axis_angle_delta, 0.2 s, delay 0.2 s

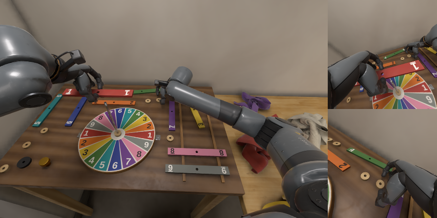R 672 -119 19, -3 31 -95, 100 -6 -5, 24, tips 17 19 107, 26 74 109, 6 44 74, -13 40 66. L 519 109 223, -4 -27 -96, -100 3 3, 12, tips 17 -26 108, 26 -65 109, 6 -45 63, -14 -43 56. Base. Camera 129 -18 525, 67 -15 -73, -22 -98 0

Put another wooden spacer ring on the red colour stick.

right position: 0.3 0.3 -1.3; rotation: -0.86 -0.52 0.01 0.7; gripper: 2.4; thumb: 0.0 -0.1 0.1; index: 0.0 0.0 0.0; middle: 0.0 0.0 0.0; ring: 0.0 0.0 0.0
left position: -1.2 -0.9 -1.0; rotation: 0.51 0.86 -0.01 1.5; gripper: 0.0; thumb: 0.2 -0.7 -0.2; index: -0.1 0.7 -0.3; middle: 0.0 0.0 0.0; ring: 0.0 0.1 0.1
base: 0.0 0.0 0.0
